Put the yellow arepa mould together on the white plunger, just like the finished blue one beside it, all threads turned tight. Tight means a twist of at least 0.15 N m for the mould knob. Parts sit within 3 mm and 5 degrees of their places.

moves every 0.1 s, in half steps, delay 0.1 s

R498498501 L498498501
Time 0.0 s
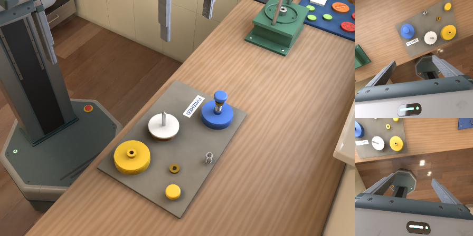C551 R430616366500600500427500431128e355565330 L511625421500600500427500431128e532572502

R496498500 L491504491500502500500
R494498496 L483512475500504500500
R488498493 L468524449500508500500
R482500486 L457538425500510500500
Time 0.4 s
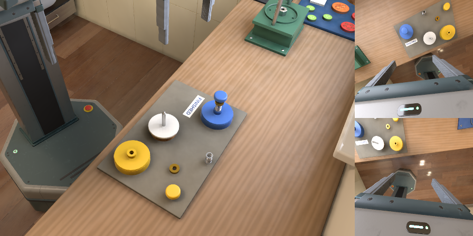C551 R430616365500600500427500431128e354566329 L509627417500600500426500433128e532572498

R477500480 L446548408500514500500
R472500476 L442556399499516498500e479522390
R469498473 L439562398499518498500e474524388
R466498472 L440566400497520499494e470526392
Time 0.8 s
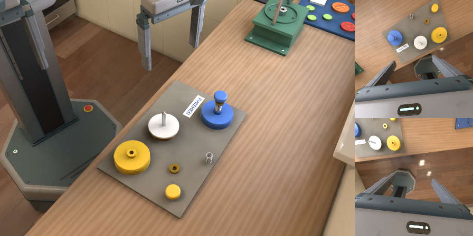C551 R425617361500600500427500431128e349567328 L500637400500600501420501440128e529576479

R464498471 L440570400498520501500e465534392
R464498471 L443574401498520501495e462544394
R466498472 L446578404498522501500
R469498473 L449584409497522499496
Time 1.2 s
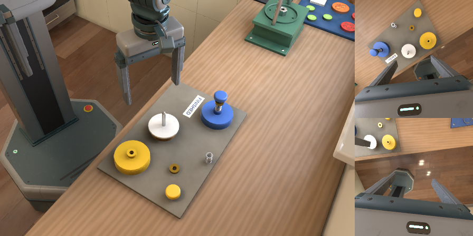C551 R419616356500600500427500431128e342569328 L489650382499600501413500451117e522582461

R472498476 L452592416497520499500
R474498479 L456600424497520499500
R480498486 L466600439497518499500
R487498491 L477592458497516499500
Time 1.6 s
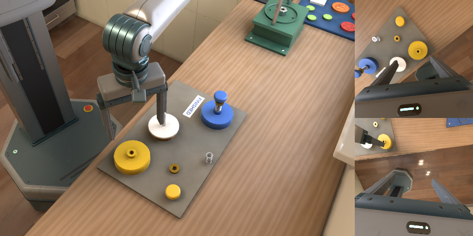C551 R415617352500600500427500431128e337571327 L482665370500600501408500460113e516590449

R492496497 L488570479497512499500
L494548492497510499500
L500524500
L499510503498504501500
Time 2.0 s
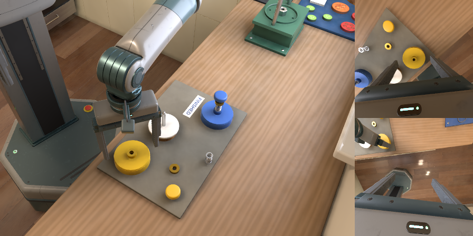C551 R414616350500600500427500431128e335571327 L479677365500600500405500468113e512599443

hold
hold
L501498502
hold
hold
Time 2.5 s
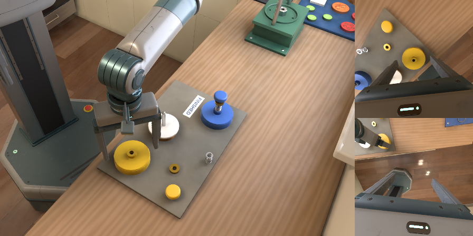C551 R413616350500600500427500431128e335571327 L479678365500600500405500469113e512600443

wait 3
R500498504 L498496505
R501496506
hold
hold
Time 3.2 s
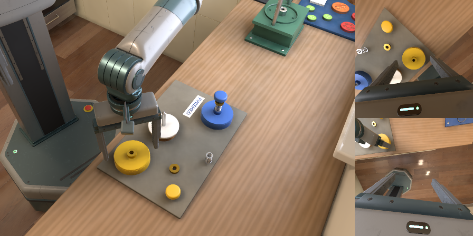C551 R413616351500600500427500431128e335571327 L479677365500600500405500469113e512599444

L502498504
hold
hold
L500514504
L500532504
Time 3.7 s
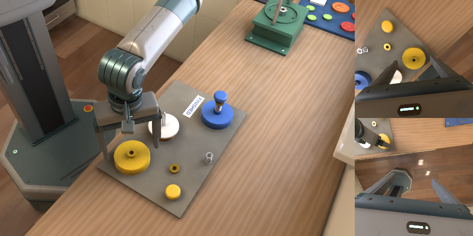C551 R414616351500600500427500431128e335571327 L479678365500600500405500469113e512600444

L501546506
L500546504
L500536504
L499524503
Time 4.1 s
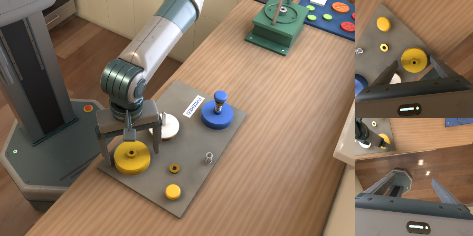C551 R414616351500600500427500431128e335571327 L480686366500600500405500469113e512604444

hold
hold
hold
L499498503500500500471
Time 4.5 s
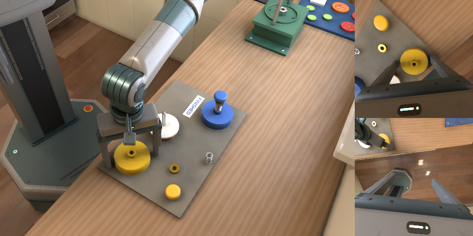C551 R414616351500600500427500431128e335571327 L480687366500600500405500469113e512605444

hold
hold
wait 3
L500478504500500500490
L503456505
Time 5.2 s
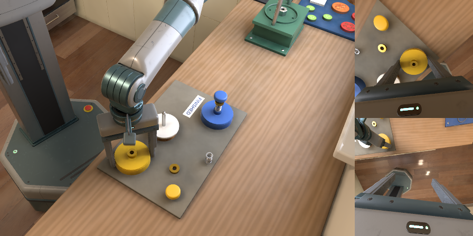C551 R414616351500600500427500431128e335571327 L479687366500600500405500469091e512605443

L508426512
L517408525e517444521
L535404545e530440543
L550414567
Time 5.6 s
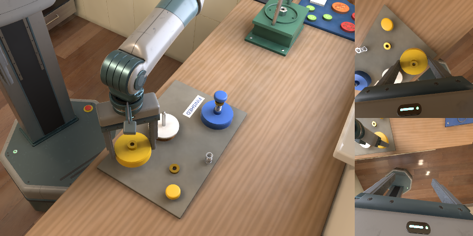C551 R414616351500600500427500431128e335571327 L481677367500600500405500469091e514599445

L564436585
L571448590
L566470586
L553488572
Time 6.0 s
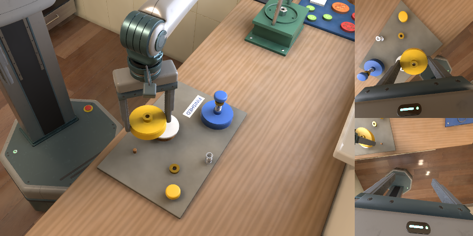C551 R414616351500600500427500431128e335571327 L493664382500600499405500469091e525591463

L535502549
L520508528
hold
L503502505
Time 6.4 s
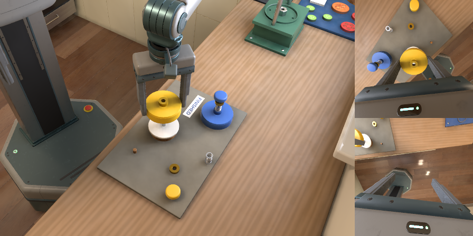C551 R414616351500600500427500431128e335571327 L499664389499600500405499469091e528591470

hold
hold
L499498503
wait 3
L499512503
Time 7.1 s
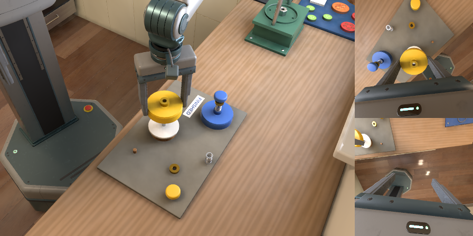C551 R414616351500600500427500431128e335571327 L499665390500600500405500469091e528591470

L498524501
L499532503
L498530501
L499524503
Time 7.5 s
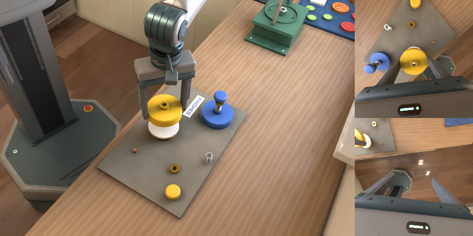C551 R414616351500600500427500431128e335571327 L499669390500600500405500469091e528594469

L499520503
L499518503
L499520503
L499526503
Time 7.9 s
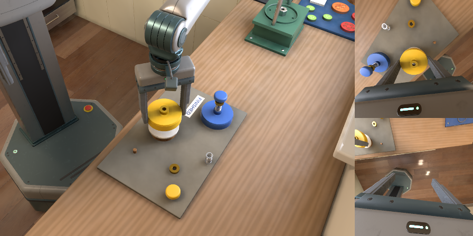C551 R414616351500600500427500431128e335571327 L499673390500600500405500469091e528597469

L499534503e497514495
Re503496501 L499542503
L499544503e499524494
L500538500
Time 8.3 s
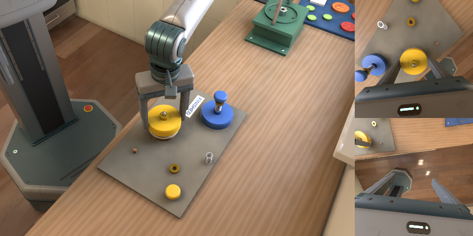C551 R414616351500600500427500431128e335571327 L499680389500600500405500469091e528599469

L499534503
L499524503
L499516503499500498500
hold
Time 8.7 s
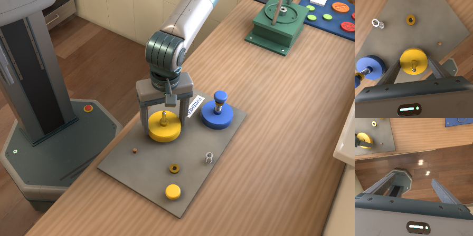C551 R414616351500600500427500431128e335570327 L499686390500600500405500469091e528603468

hold
hold
hold
L499500503500500500515
hold
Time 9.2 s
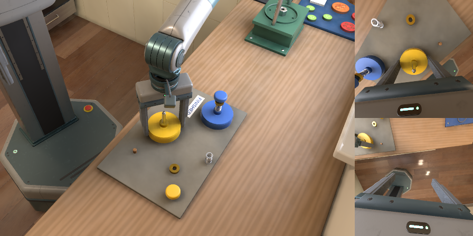C551 R414616351500600500427500431128e335570327 L499686390500600500405500469095e528603468

hold
hold
L501488502
L501472502500496500500
L504448498500494500500
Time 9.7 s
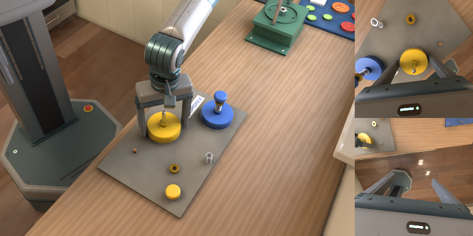C551 R414616351500600500427500431128e335570327 L499685390500600500405500468106e528602468

L508430494500490500500
L528428480500488500495
L554444460500486500500
L575466443500486500475
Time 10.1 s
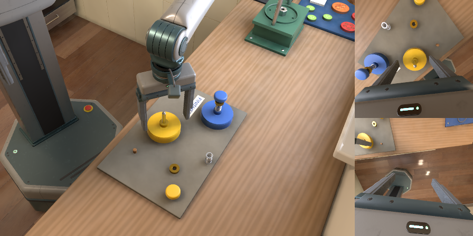C551 R414616351500600500427500431128e335570327 L502674387500600500407500463101e527597467

L586484434500484500500
L587496433500484500477
L587504433499484498500
L581512438499486498486
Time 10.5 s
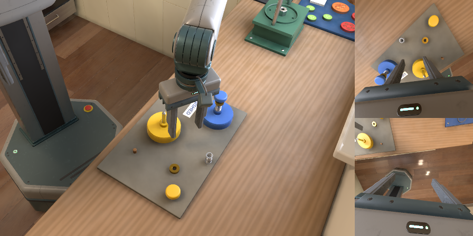C551 R414616351500600500427500431128e335570327 L517672375499600501411499454054e523597459

L568520449498486496500
L548524466498488496500
L529522481498490496500
L514516493
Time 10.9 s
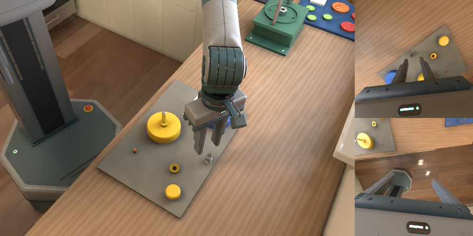C551 R414616351500600500427500431128e335570327 L528675366499600501415500447040e518601450

hold
hold
hold
hold
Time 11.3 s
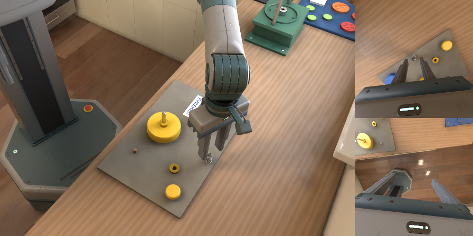C551 R414616351500600500427500431128e335570327 L529677366500600500416500446040e517601450

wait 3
L499512507
L498526510
L496540511
L497540508
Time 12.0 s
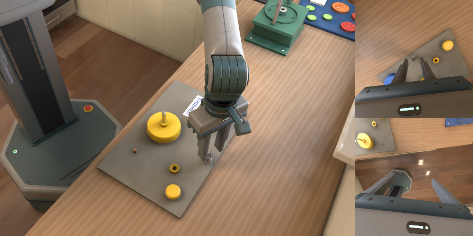C551 R414616351500600500427500431128e335570327 L529680366500600500416500446040e518603451

L498532505
L498522505
hold
hold
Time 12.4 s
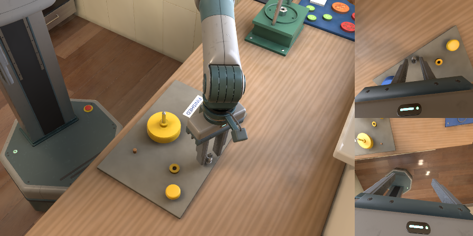C551 R414616351500600500427500431128e335570327 L528686367500600500416500446040e518606451

hold
L499498503498498501472
hold
hold
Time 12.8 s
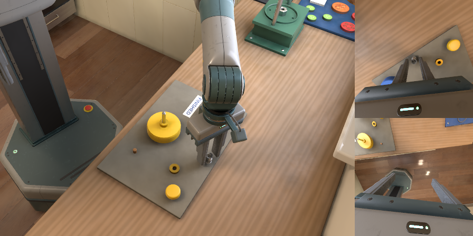C551 R414616351500600500427500431128e335570327 L528686367500600500417500445017e518606451

L499498503500500500500
hold
L499498503500500500494
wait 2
L495480507
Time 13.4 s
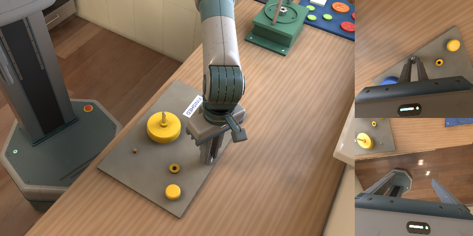C551 R414616351500600500427500431128e335570327 L528686367500600500417500445017e518606451

L486460513
L468436527
Re504500500 L448426543e523452538
L430424557e527450547
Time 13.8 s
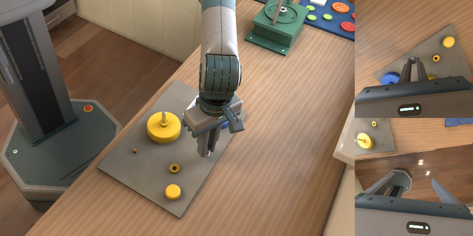C551 R414616351500600500427500431128e335570327 L524677370501600499417500445017e521601456

L418428565e525452546
L412436570e522460545
L410442571e518464540
L417456567e514474533
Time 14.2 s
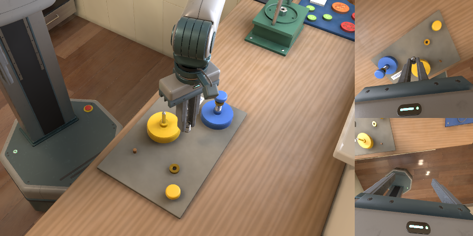C551 R414616351500600500427500431128e335570327 L509666382501600499417500445017e526592466

L430470557e510484524
L450486540e505490515
L469498524e502502504
Le500504500
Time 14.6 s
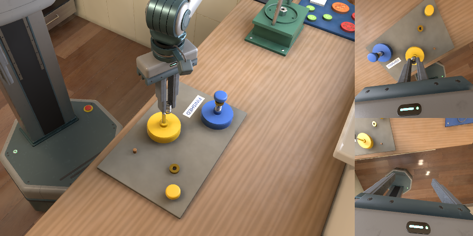C551 R414616351500600500427500431128e335570327 L500662389500600500417500445017e528589470

L494502505
hold
hold
hold
hold
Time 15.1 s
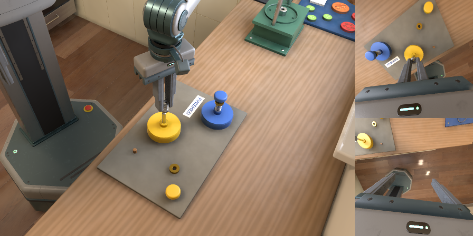C551 R414616351500600500427500431128e335570328 L499663390500600500417500445017e528589470

hold
L500502504
L496504506
L495508509
L496510506
L498512505
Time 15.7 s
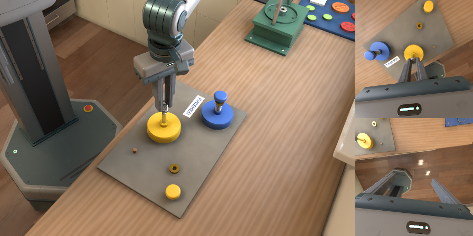C551 R414616351500600500427500431128e335570328 L498664390500600500417500445017e528590470

L499512503
L501512502
L501510502
L499510503
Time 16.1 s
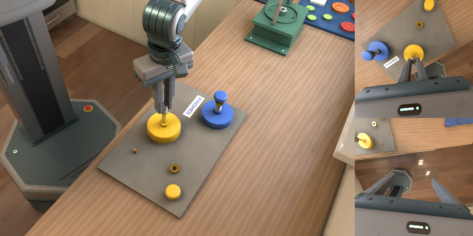C551 R414616351500600500427500431128e335570328 L498666390500600500417500445017e528592470

L499512503
L499512503
L499512503
L499512503
